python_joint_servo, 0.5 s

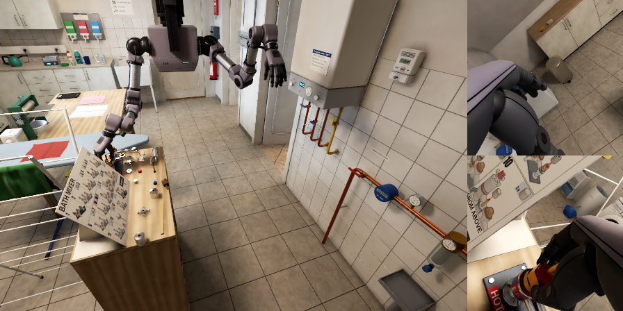R joints 6 13 89 -15 -71 51, 494 -429 110, 0 1 -100, 67 -74 0, 24, tips 14 26 124, 22 65 125, 5 66 125, -12 42 56, -28 39 52. L joints 57 26 95 27 -115 3, 592 425 530, 0 0 -100, -100 0 0, 96, tips 15 12 123, 26 -105 124, 5 -106 125, -16 -106 122, -40 -102 103. Torso joints 765. Base. Camera 1602 -21 831, -80 22 -57, 25 97 3
right.servo_j([0.104, 0.227, 1.560, -0.258, -1.232, 0.893])
right.gripper.move(0.024)
right.move_thumb(0.014, 0.026, 0.124)
right.move_index(0.022, 0.065, 0.125)
right.move_middle(0.005, 0.066, 0.125)
right.move_ring(-0.012, 0.042, 0.056)
right.move_little(-0.028, 0.039, 0.052)
left.servo_j([0.993, 0.461, 1.661, 0.477, -1.999, 0.044])
left.gripper.move(0.096)
left.move_thumb(0.015, 0.012, 0.123)
left.move_index(0.026, -0.105, 0.124)
left.move_middle(0.005, -0.106, 0.125)
left.move_ring(-0.016, -0.106, 0.122)
left.move_little(-0.040, -0.102, 0.103)
torso.move(0.765)
base.move(0.000, 0.000, 0.000)

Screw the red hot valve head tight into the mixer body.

right.servo_j([0.353, 0.113, 1.219, -0.537, -1.619, 1.628])
right.gripper.move(0.010)
right.move_thumb(0.018, 0.043, 0.119)
right.move_index(0.021, 0.058, 0.123)
right.move_middle(0.005, 0.060, 0.123)
right.move_ring(-0.012, 0.043, 0.056)
right.move_little(-0.028, 0.041, 0.051)
left.servo_j([0.994, 0.461, 1.661, 0.477, -1.999, 0.044])
